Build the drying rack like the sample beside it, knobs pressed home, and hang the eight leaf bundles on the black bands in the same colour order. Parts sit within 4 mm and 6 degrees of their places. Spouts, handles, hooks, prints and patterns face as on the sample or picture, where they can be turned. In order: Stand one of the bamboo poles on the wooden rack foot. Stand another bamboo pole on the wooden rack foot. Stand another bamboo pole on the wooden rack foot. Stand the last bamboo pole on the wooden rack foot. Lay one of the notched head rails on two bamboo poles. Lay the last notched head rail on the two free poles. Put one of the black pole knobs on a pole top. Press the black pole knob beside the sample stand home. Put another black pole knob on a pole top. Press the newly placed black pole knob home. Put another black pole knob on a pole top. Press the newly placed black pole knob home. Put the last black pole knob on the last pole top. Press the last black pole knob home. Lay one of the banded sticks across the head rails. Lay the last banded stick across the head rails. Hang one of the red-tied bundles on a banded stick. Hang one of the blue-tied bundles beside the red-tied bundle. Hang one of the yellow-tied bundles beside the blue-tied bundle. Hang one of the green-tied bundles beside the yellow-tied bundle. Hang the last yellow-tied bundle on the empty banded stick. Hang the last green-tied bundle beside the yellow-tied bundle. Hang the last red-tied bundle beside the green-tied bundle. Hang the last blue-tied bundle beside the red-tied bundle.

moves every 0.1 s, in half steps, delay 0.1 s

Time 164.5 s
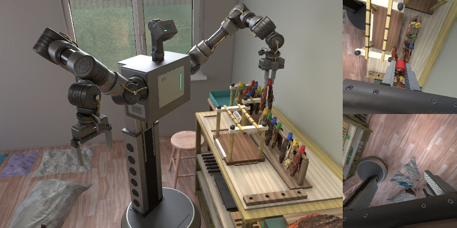C527 R430633438500600500440500420110e392552488 L612626579501600499599499514021e585551637

L419516599e495510614
L431524589e497518598
L452530558e502522564
L474534530e508520532
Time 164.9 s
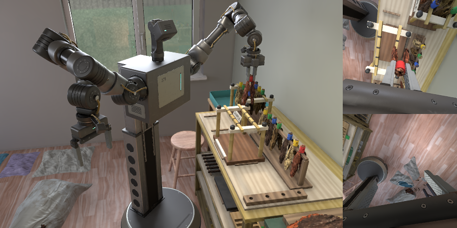C527 R430633438500600500440500420110e392552488 L595629599501600500599499514021e584553661

L490522506
hold
L498502498500500502500
L498500502
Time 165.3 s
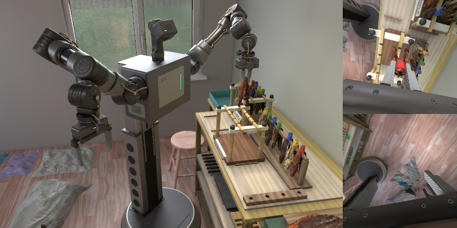C527 R430633438500600500440500420110e392552488 L592633602500600500599500514021e585555665

hold
hold
L502520500
L502540500
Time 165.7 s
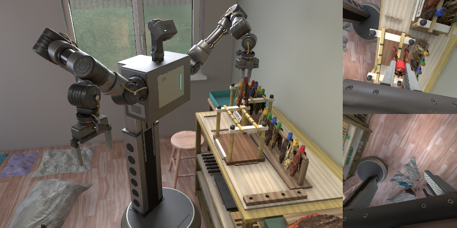C527 R430633438500600500440500420110e392552488 L591633603499600500599501514021e585555665

L500562500
L500578500
L500596502e538542484
L500606500e546558480
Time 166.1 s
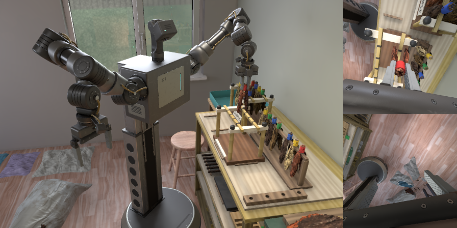C527 R430633438500600500440500420110e392552488 L591646602499600500599501514021e591561663

L498598500e548568480
L498582500500500498500
L498558502
L498538500
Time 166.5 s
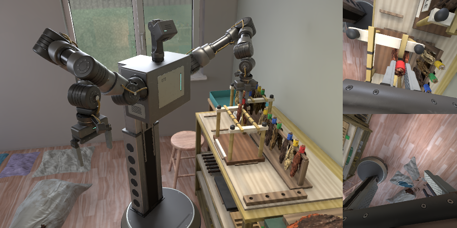C527 R430633438500600500440500420110e392552488 L591666602500600500599500514021e600573659

L498518500
L500506500498500500523
hold
hold
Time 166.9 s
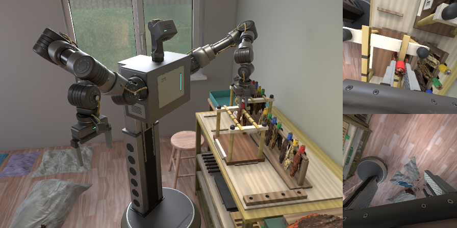C527 R430633438500600500440500420110e392552488 L591671602500600500599500514021e602577658

hold
hold
hold
L500480500
L500458500
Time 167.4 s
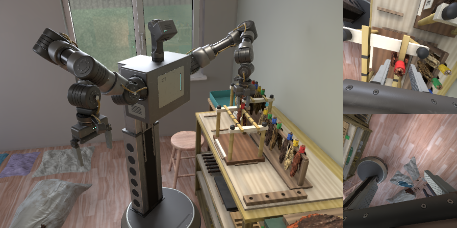C527 R430633438500600500440500420110e392552488 L591671603500600499599500514044e602577658

L504444498
L510444494
L536454478
L566466459e496480466
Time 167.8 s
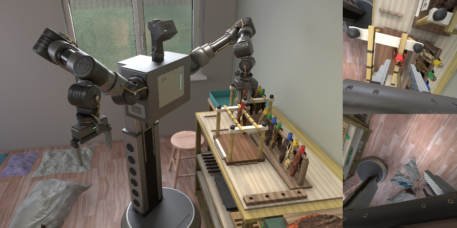C527 R430633438500600500440500420110e392552488 L592661602500600499599500514044e599572661

L590482445e504488444
L604492437e509496430
L608506435500500500500e513508418
L604518437
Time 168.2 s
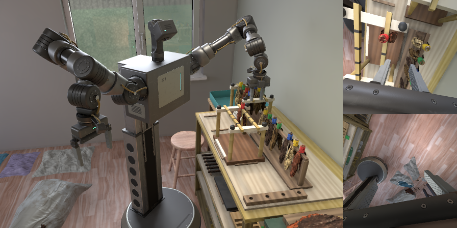C527 R430633438500600500440500420110e392552488 L609656592499600500599501514044e599569651

L588538447
L570554459
L542560476
L520552488e520544482
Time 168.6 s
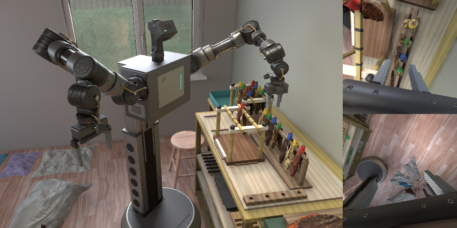C527 R430633438500600500440500420110e392552488 L627663581499600500599501514044e603575635

L504530498e514530496
L500510502500500500500e506514500
hold
hold
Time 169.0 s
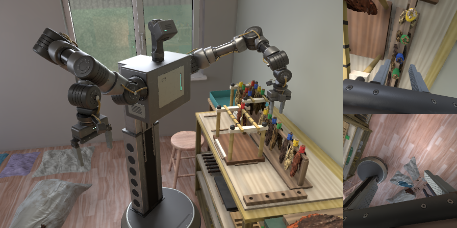C527 R430633438500600500440500420110e392552488 L630670579499600500599501514044e605581633

hold
L500516500500500498500
L498534500
L498548498
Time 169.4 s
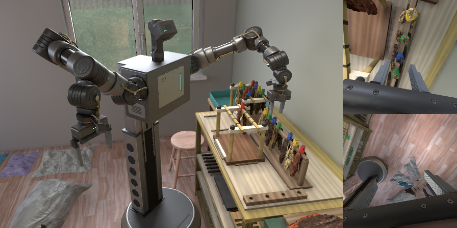C527 R430633438500600500440500420110e392552488 L630671579500600500599500514044e606582633

L500554498
L500546500e514540500
L500534500e512534504
L500516502
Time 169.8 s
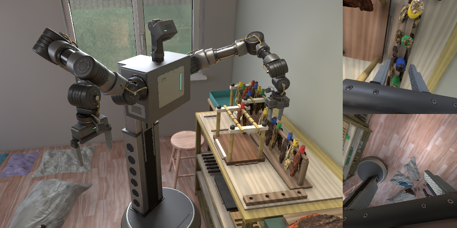C527 R430633438500600500440500420110e392552488 L629681579500600500599500514044e608589632

hold
hold
L500500500500500498475
hold
